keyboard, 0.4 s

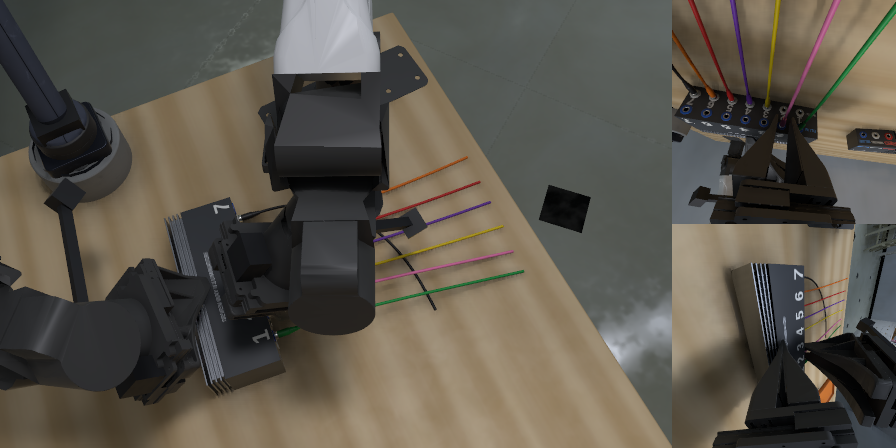R -155 585 226, 62 72 32, 63 -69 35, 0. L -73 600 209, -52 84 -18, 33 0 -94, 16. Camera 643, -4 90 44, 100 4 0

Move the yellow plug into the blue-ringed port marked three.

L> r15 w3
